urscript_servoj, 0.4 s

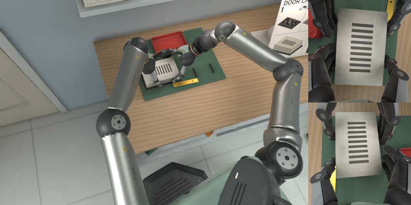R joints 87 54 -77 92 -70 16 142, 617 -206 47, 20 54 -82, 97 -20 11, 111, tips 0 -65 145, 23 63 146, 0 63 146, -23 64 147. L joints 103 -8 -108 44 -64 42 141, 632 -136 39, -10 -42 -90, -98 21 1, 114, tips 0 66 145, 23 -65 146, 0 -65 146, -23 -65 146. Torso joints 526. Base. Camera 215 187 967, 29 -24 -93, -50 -86 7
servoj([1.5161, 0.9473, -1.3404, 1.6101, -1.2177, 0.2829, 2.4766]) # right
rq_move(31) # right
set_thumb([0.000, -0.065, 0.145]) # right
set_index([0.023, 0.063, 0.146]) # right
set_middle([0.000, 0.063, 0.146]) # right
set_ring([-0.023, 0.064, 0.147]) # right
servoj([1.7965, -0.1315, -1.8919, 0.7765, -1.1151, 0.7309, 2.4547]) # left
rq_move(25) # left
set_thumb([0.000, 0.066, 0.145]) # left
set_index([0.023, -0.065, 0.146]) # left
set_middle([0.000, -0.065, 0.146]) # left
set_ring([-0.023, -0.065, 0.146]) # left
set_torso([0.526])
set_base([0.000, 0.000, 0.0000])

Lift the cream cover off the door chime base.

servoj([1.5106, 0.9481, -1.3405, 1.6116, -1.2127, 0.2798, 2.4760]) # right
rq_move(36) # right
set_thumb([0.000, -0.063, 0.145]) # right
set_index([0.023, 0.061, 0.146]) # right
set_middle([0.000, 0.061, 0.146]) # right
set_ring([-0.023, 0.062, 0.147]) # right
servoj([1.7917, -0.1292, -1.8897, 0.7800, -1.1135, 0.7238, 2.4548]) # left
rq_move(30) # left
set_thumb([0.000, 0.064, 0.145]) # left
set_index([0.023, -0.063, 0.146]) # left
set_middle([0.000, -0.063, 0.146]) # left
set_ring([-0.023, -0.063, 0.146]) # left
set_base([0.000, 0.000, 0.0001])
